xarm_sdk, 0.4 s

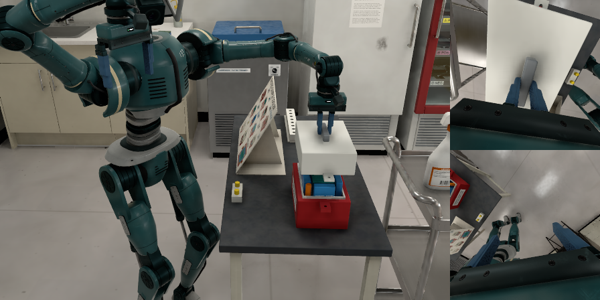R 345 -335 571, 0 0 -100, 0 -100 0, 110. L 562 238 279, 0 0 -100, -82 -58 0, 20. Base. Camera 1134 -951 880, -57 68 -46, 78 63 -2
right.set_servo_cartesian([345.0, -335.1, 570.7, 180.0, 0.0, 0.0])
right.set_gripper_position(850)
left.set_servo_cartesian([562.0, 238.4, 279.5, -179.8, 0.1, -54.8])
left.set_gripper_position(152)
base.move(0.0, 0.0, 0.0)

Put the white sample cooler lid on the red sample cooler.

right.set_servo_cartesian([344.8, -334.8, 570.5, 180.0, 0.0, 0.0])
left.set_servo_cartesian([570.0, 217.7, 227.0, -179.7, 0.0, -54.9])
left.set_gripper_position(0)
